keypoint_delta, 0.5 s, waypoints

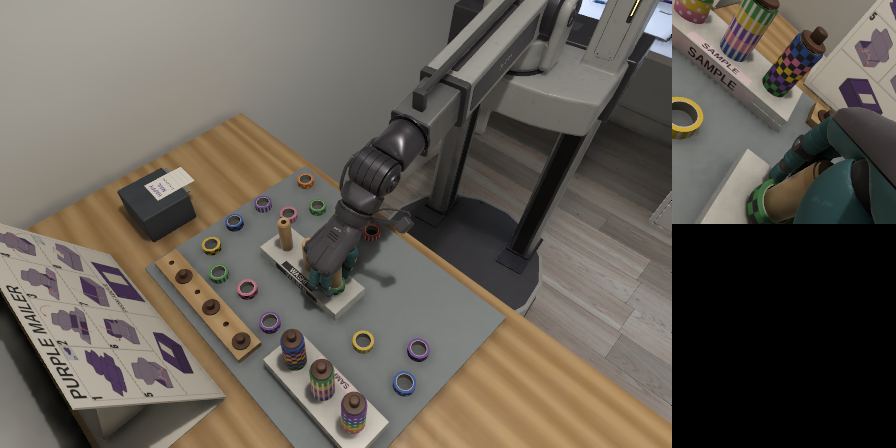R -11 745 478, 0 100 0, -72 0 -70, 32, tips 15 21 121, 23 68 123, 7 69 123, -8 29 64, -17 31 56. Base. Camera 805, -1 77 64, 100 1 0

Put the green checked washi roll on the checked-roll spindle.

R500506500489500491511500512t500508499i500496500m499496499r500500499l500500500 B500500500
